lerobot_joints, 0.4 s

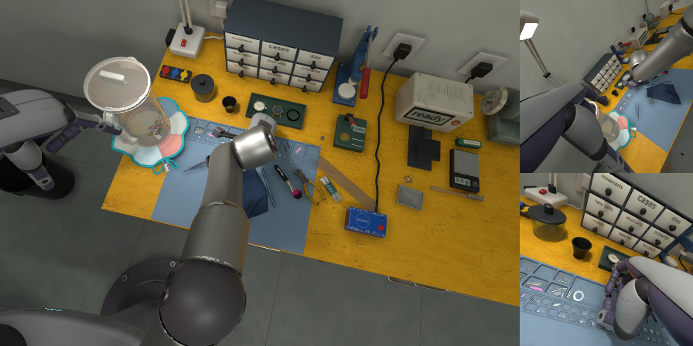R joints 6 43 89 -52 16 50, 675 -316 -7, -2 16 -99, 97 -22 -6, 0, tips 18 39 111, 24 62 112, 5 34 94, -11 29 84. L joints -51 25 88 -33 52 36, 457 -75 293, 0 0 -100, -89 45 0, 71, tips 17 12 136, 28 -114 137, 6 -37 99, -11 -31 89. Camera 355 -356 698, 30 -1 -95, 19 -98 7
{"right_j1.pos": 5.9, "right_j2.pos": 43.3, "right_j3.pos": 88.9, "right_j4.pos": -52.2, "right_j5.pos": 16.4, "right_j6.pos": 50.4, "right_grip.pos": 0, "right_thumb_x.pos": 17.6, "right_thumb_y.pos": 39.0, "right_thumb_z.pos": 111.1, "right_index_x.pos": 24.2, "right_index_y.pos": 62.4, "right_index_z.pos": 111.7, "right_middle_x.pos": 5.5, "right_middle_y.pos": 34.4, "right_middle_z.pos": 94.1, "right_ring_x.pos": -10.8, "right_ring_y.pos": 29.0, "right_ring_z.pos": 83.7, "left_j1.pos": -51.1, "left_j2.pos": 24.6, "left_j3.pos": 87.6, "left_j4.pos": -33.4, "left_j5.pos": 51.9, "left_j6.pos": 35.9, "left_grip.pos": 67, "left_thumb_x.pos": 16.6, "left_thumb_y.pos": 12.5, "left_thumb_z.pos": 135.6, "left_index_x.pos": 28.3, "left_index_y.pos": -113.8, "left_index_z.pos": 137.3, "left_middle_x.pos": 5.5, "left_middle_y.pos": -36.7, "left_middle_z.pos": 99.0, "left_ring_x.pos": -10.9, "left_ring_y.pos": -31.2, "left_ring_z.pos": 88.8}

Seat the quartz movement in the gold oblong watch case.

{"right_j1.pos": 5.8, "right_j2.pos": 43.8, "right_j3.pos": 87.9, "right_j4.pos": -51.2, "right_j5.pos": 16.8, "right_j6.pos": 49.4, "right_grip.pos": 1, "right_thumb_x.pos": 16.6, "right_thumb_y.pos": 33.5, "right_thumb_z.pos": 114.0, "right_index_x.pos": 24.2, "right_index_y.pos": 68.7, "right_index_z.pos": 115.5, "right_middle_x.pos": 5.5, "right_middle_y.pos": 36.8, "right_middle_z.pos": 98.5, "right_ring_x.pos": -10.9, "right_ring_y.pos": 30.5, "right_ring_z.pos": 88.2, "left_j1.pos": -51.1, "left_j2.pos": 24.6, "left_j3.pos": 87.6, "left_j4.pos": -33.3, "left_j5.pos": 51.9, "left_j6.pos": 35.9, "left_grip.pos": 68, "left_thumb_x.pos": 16.6, "left_thumb_y.pos": 12.1, "left_thumb_z.pos": 135.8, "left_index_x.pos": 28.4, "left_index_y.pos": -113.9, "left_index_z.pos": 137.3, "left_middle_x.pos": 5.5, "left_middle_y.pos": -36.6, "left_middle_z.pos": 98.9, "left_ring_x.pos": -11.0, "left_ring_y.pos": -31.2, "left_ring_z.pos": 88.6}
